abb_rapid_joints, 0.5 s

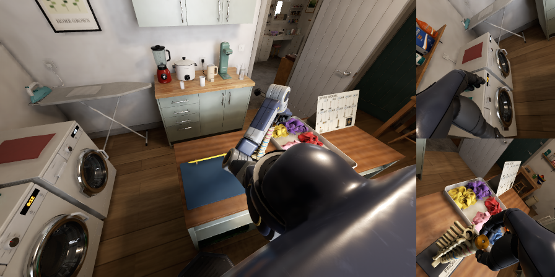R joints 38 52 31 85 -39 -91 11, 310 -681 1171, 0 -1 -100, -4 -100 1, 25, tips 14 27 124, 24 68 126, 7 67 125, -10 40 65, -21 39 58. L joints 66 91 -49 92 77 -97 21, 495 348 1363, 0 0 -100, -100 0 0, 96, tips 15 12 123, 21 -106 124, 4 -106 125, -13 -107 122, -28 -104 102. Torso joints 760. Base. Head -40 45. Camera 95 -53 1626, 54 -46 -70, -64 -76 0
T_ROB_R: MoveAbsJ [38.2,51.5,31.2,84.6,-38.7,-90.9,11.0], vmax, fine, tool0;
T_ROB_R: g_MoveTo 25.2;
T_ROB_R: Set_thumb [14.4,27.4,124.3];
T_ROB_R: Set_index [24.0,68.0,125.6];
T_ROB_R: Set_middle [6.6,67.3,125.1];
T_ROB_R: Set_ring [-9.9,39.8,64.7];
T_ROB_R: Set_little [-21.0,39.3,58.5];
T_ROB_L: MoveAbsJ [65.6,91.2,-48.9,92.5,76.9,-97.3,21.5], vmax, fine, tool0;
T_ROB_L: g_MoveTo 96.0;
T_ROB_L: Set_thumb [15.1,12.0,123.1];
T_ROB_L: Set_index [21.1,-105.7,124.2];
T_ROB_L: Set_middle [4.0,-106.2,125.3];
T_ROB_L: Set_ring [-12.5,-106.9,121.5];
T_ROB_L: Set_little [-28.1,-104.4,102.2];
Set_torso [760.3];
Set_base [0.0,0.0,0.0];
Set_head [-40.1,44.6];

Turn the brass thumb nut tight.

T_ROB_R: MoveAbsJ [38.2,51.6,31.2,84.7,-38.8,-91.0,11.0], vmax, fine, tool0;
T_ROB_R: g_MoveTo 5.1;
T_ROB_R: Set_thumb [16.5,46.3,118.5];
T_ROB_R: Set_index [22.2,57.0,122.5];
T_ROB_R: Set_middle [5.5,58.5,121.9];
T_ROB_R: Set_ring [-9.9,40.2,62.2];
T_ROB_R: Set_little [-20.1,39.3,55.7];
T_ROB_L: MoveAbsJ [65.7,91.2,-48.8,92.5,77.0,-97.3,21.5], vmax, fine, tool0;
Set_base [-0.1,0.0,0.0];
Set_head [-40.0,44.6];
